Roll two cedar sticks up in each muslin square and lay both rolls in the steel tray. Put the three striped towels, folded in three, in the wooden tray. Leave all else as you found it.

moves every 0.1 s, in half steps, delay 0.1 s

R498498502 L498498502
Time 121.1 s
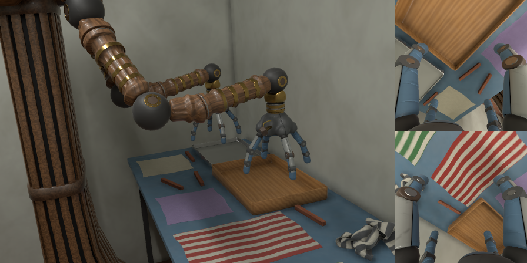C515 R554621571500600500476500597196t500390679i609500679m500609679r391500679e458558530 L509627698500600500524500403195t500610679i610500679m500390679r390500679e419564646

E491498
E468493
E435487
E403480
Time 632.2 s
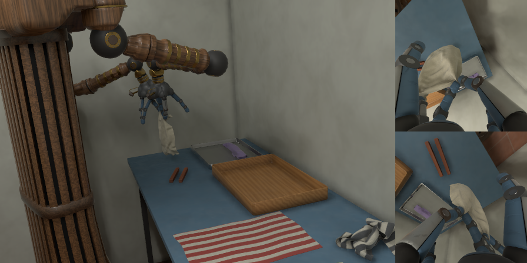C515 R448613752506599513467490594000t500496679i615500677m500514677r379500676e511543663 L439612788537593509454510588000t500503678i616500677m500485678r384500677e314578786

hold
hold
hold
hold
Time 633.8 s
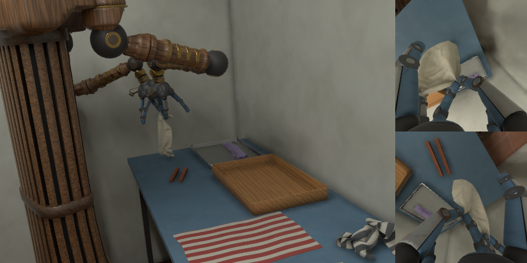C515 R448612752506599513467490594000t500496679i615500677m500514677r379500676e511543663 L439612788537593509454510588000t500503678i616500677m500485678r384500677e314578786

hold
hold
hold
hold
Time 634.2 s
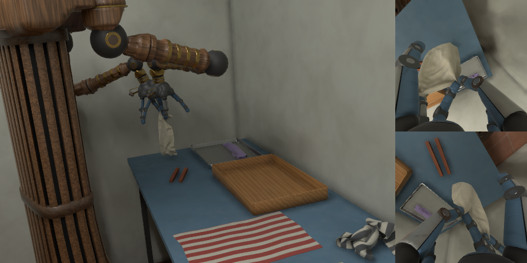C515 R448612752506599513467490594000t500496679i615500677m500514677r379500676e511543663 L439612788537593509454510588000t500503678i616500677m500485678r384500677e314578786

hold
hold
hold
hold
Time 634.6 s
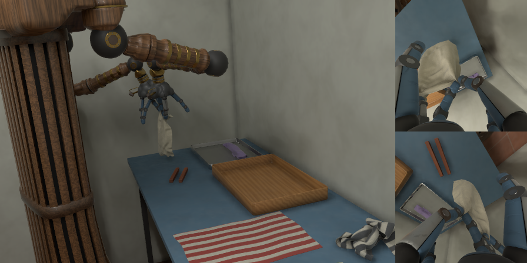C515 R448612752506599513467490594000t500496679i615500677m500514677r379500676e511543663 L439612788537593509454510588000t500503678i616500677m500485678r384500677e314578786

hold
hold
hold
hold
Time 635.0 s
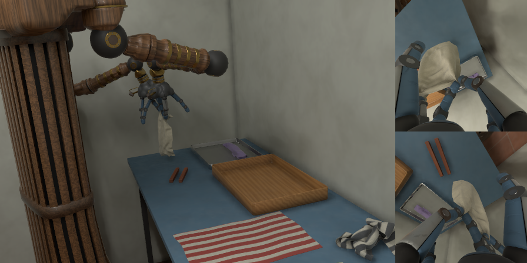C515 R448612752506599513467490594000t500496679i615500677m500514677r379500676e511543663 L439612788537593509454510588000t500503678i616500677m500485678r384500677e314578786

Rt500513492
hold
hold
hold
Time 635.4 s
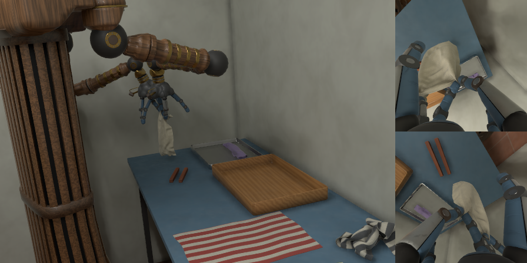C515 R448612752506599513467490594000t500496679i615500677m500514677r379500676e511543663 L439612788537593509454510588000t500503678i616500677m500485678r384500677e314578786

hold
hold
hold
Le510514490
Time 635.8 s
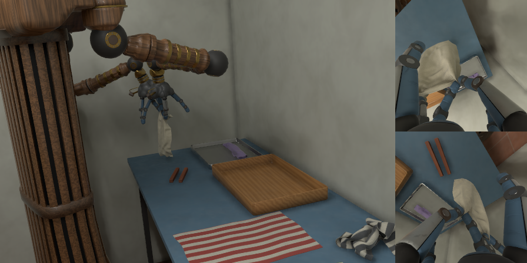C515 R448612752506599513467490594000t500496679i615500677m500514677r379500676e511543663 L439612788537593509454510588000t500503678i616500677m500485678r384500677e314578786

Le517534475
Le519540469
Le521540468
Le523540468
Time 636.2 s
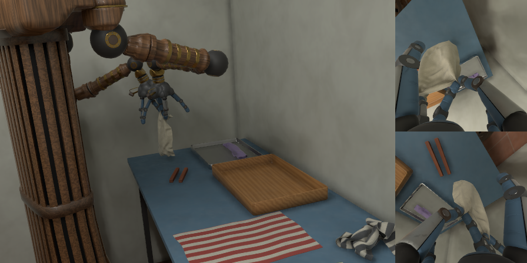C515 R448612752506599513467490594000t500496679i615500677m500514677r379500676e511543663 L439612788537593509454510588000t500503678i616500677m500485678r384500677e317587780

Le523534472
hold
hold
hold
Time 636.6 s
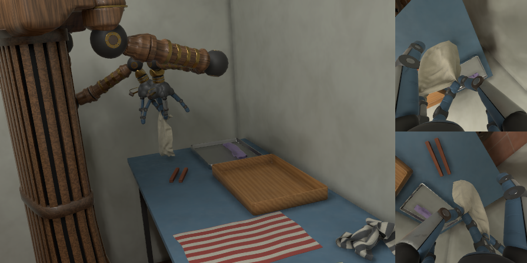C515 R448612752506599513467490594000t500496679i615500677m500514677r379500676e511543663 L439612788537593509454510588000t500503678i616500677m500485678r384500677e319591776

hold
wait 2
R514502501 L514500501500500503500
R532504505499500502500 L532504505
R538506507 L539506506500502503500
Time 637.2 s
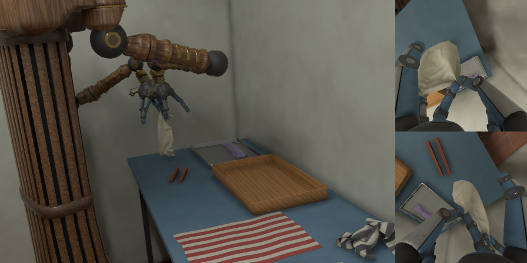C515 R451613753506599513467490594000t500496679i615500677m500514677r379500676e512543662 L442613789535593509453509588000t500503678i616500677m500485678r384500677e323590778

R536506506500500503500e507496488 L536506506500502503500
R535504508 L535504508500502503500
R533504506 L533504506500502503500
R535506505500502503500 L533504506500502503500
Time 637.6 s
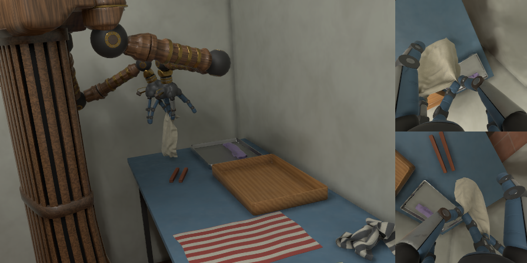C515 R458614755505599512467490594000t500496679i615500677m500514677r379500676e513542659 L450615791533594508455508589000t500503678i616500677m500485678r384500677e331587782

R536504506 L535502508500502503500
R536504506 L536504506502502501500
R536506506500500500500 L536504506502502501500
R533508506499502502500e504498495 L533508506500502503500
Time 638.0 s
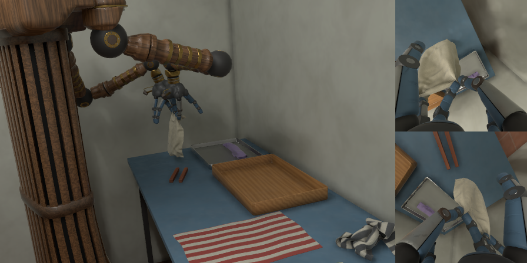C515 R466616757503599512468490594000t500496679i615500677m500514677r379500676e515543656 L458616793531595508456507590000t500503678i616500677m500485678r384500677e339584786

R531512507500502503500e503500497 L532512505502502504500
R525520504500500503500 L525520504502502504500
R516528500499500504500 L514526501499500504500
R504532498499500504500 L504532498499500504500
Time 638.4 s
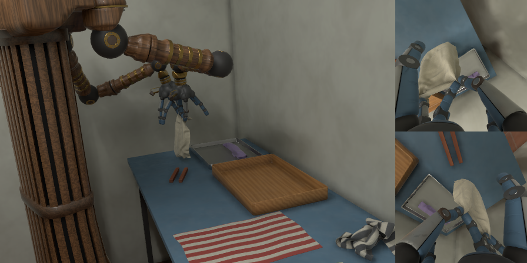C515 R473620758501599511469490594000t500496679i615500677m500514677r379500676e515545655 L464620794527596507457505590000t500503678i616500677m500485678r384500677e345583788

R495534496500500503500 L497534497500500503500
R492536494500500503500 L494534495500500503500
R494532495499500504500 L491532495499500504500
R497518497 L495518496
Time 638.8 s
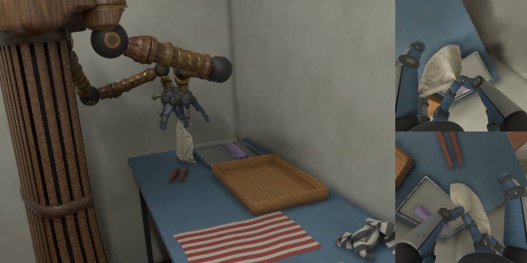C515 R472628758498599510469490595000t500496679i615500677m500514677r379500676e513550655 L463628794524597506457505590000t500503678i616500677m500485678r384500677e345585786

hold
hold
hold
L498498496
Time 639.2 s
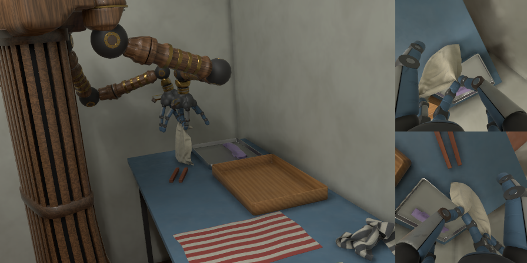C515 R472630758497599510469490595000t500496679i615500677m500514677r379500676e513550655 L463630794523597506457505590000t500503678i616500677m500485678r384500677e345585785

hold
R498500496
R494504495 L495504496
R488510493 L488510493500500503500
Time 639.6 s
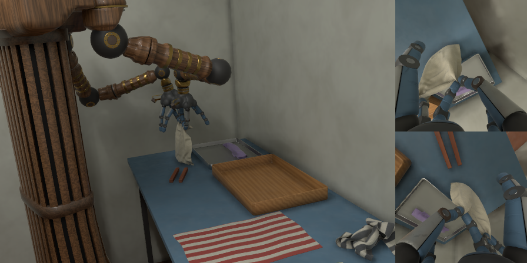C515 R472630758497599510469490595000t500496679i615500677m500514677r379500676e513551655 L463630794523597506457505590000t500503678i616500677m500485678r384500677e345586785

R481518492e493506505 L479518491
R473526492 L473524492499500504500
R469528491 L471526492499500504500
R470528489 L472528490499500504500
